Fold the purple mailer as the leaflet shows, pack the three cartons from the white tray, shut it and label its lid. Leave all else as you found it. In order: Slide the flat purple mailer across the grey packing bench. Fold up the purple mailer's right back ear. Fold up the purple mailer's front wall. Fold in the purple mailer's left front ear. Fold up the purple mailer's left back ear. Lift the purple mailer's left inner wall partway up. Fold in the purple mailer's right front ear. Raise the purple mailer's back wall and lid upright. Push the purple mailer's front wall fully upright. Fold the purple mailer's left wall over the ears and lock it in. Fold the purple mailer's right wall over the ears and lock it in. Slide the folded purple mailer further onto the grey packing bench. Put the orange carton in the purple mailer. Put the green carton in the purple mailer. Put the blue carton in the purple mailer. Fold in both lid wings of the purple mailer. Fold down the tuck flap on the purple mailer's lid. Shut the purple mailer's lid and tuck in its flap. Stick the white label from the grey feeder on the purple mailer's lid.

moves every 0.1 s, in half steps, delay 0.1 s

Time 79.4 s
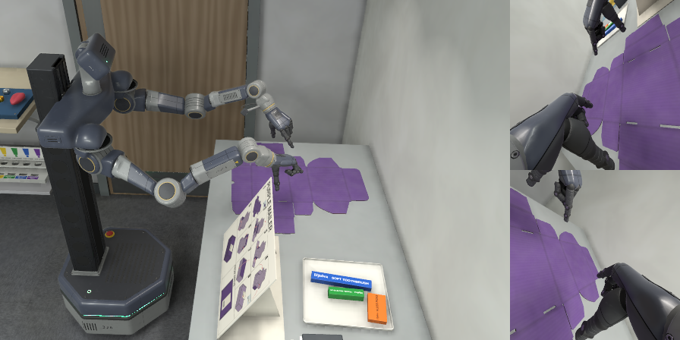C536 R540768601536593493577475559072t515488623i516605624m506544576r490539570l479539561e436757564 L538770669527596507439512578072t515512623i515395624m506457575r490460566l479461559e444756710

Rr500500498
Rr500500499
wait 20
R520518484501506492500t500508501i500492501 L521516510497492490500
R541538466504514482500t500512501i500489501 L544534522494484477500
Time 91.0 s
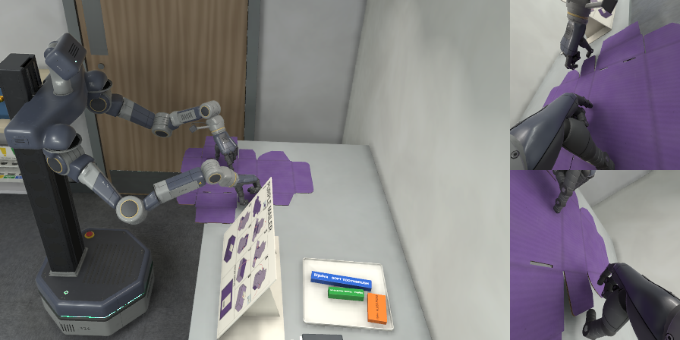C536 R508792601543589485560484578031t515515607i516578607m506544574r490540566l479539560e404773559 L479795658505600503442501581074t515514622i515394623m506457575r490460566l479461559e407783714

R498458538
R499468534t502500499 Lt502495502
R498488498t503501499 Li502502501
R500512460500500500500 Li502503501
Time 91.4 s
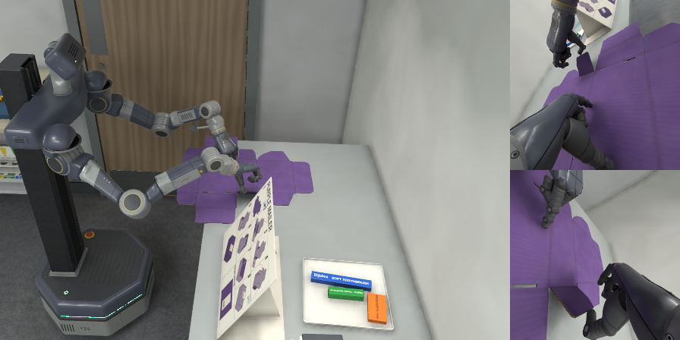C536 R508783607544589485560484579031t516515607i516578607m506544574r490540566l479539560e407768560 L479795658505600503442501581073t515514622i515394623m506457575r490460566l479461559e407783714

R501536450t500501499 Lt502495502i502505502
R499552464t499500500 Li501507502
R499556484 Li501508502
R500548502t499500500 Lt502494502i501509503
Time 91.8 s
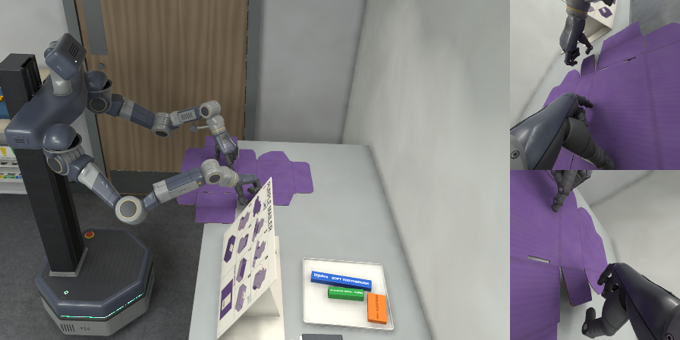C536 R508792598544589485560484579030t517516607i516578607m506544574r490540566l479539560e404772558 L479795658505600503442501581073t515514623i516395623m506457575r490460566l479461559e407783714

R500530522 Li501510503
R499510534e507498511 Li501511503
R499494534 Lt502493502i501512503
R499482528502498500500 Li501512503
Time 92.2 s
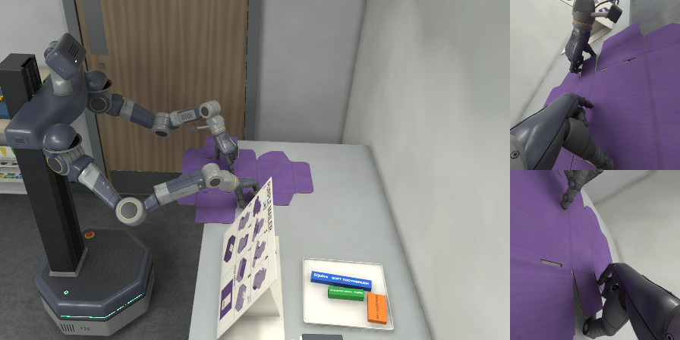C536 R508797603543589485560484579029t516516607i516578607m506544574r490540566l479539560e403775559 L479795658505600502442501581073t515514622i515396624m506457575r490460566l479461559e407783714

R498466524506492503500 Li501513503
R495454530512486505500t501500500 Lt502492503
R496452544513486507500 Lt502491503
R497456554512488505500
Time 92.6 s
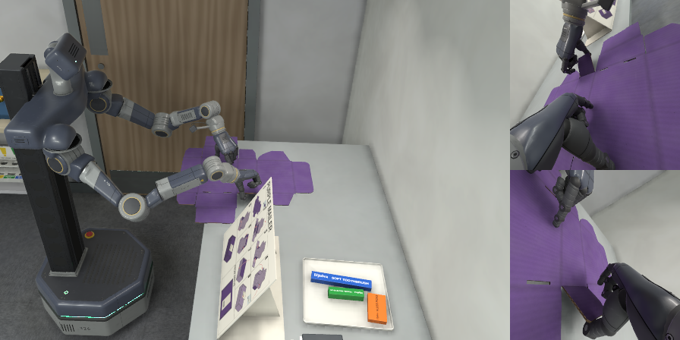C536 R507790609542591493554481582030t516516607i516578607m506544574r490540566l479539560e406772561 L479795658506600502442502581073t515514622i515397624m506457575r490460566l479461559e407783714

R496468562510488505500 Lt502490503
R496484566508490505500
R496500564508490505500 Lt502490503
R496516560510490505500
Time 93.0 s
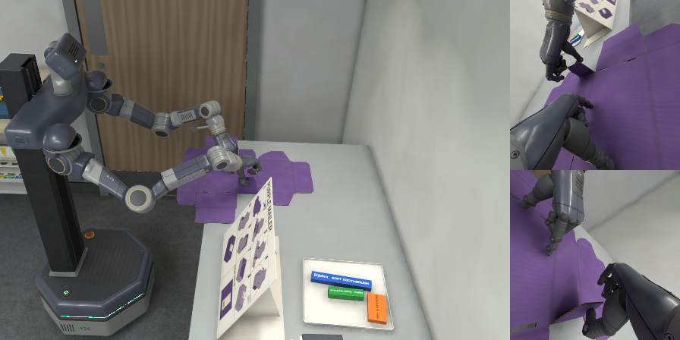C536 R506784623538592503548477585030t516516607i516578607m506544574r490540566l479539560e410768567 L479795658506600502442501581072t515514622i515397624m506457575r490460566l479461559e407783714

R497528550508490505500e506506527 Lt502489503
R496536540508490505500e504508522 Le497502506
R497538528508492505500e500512520
R498534518506494503500
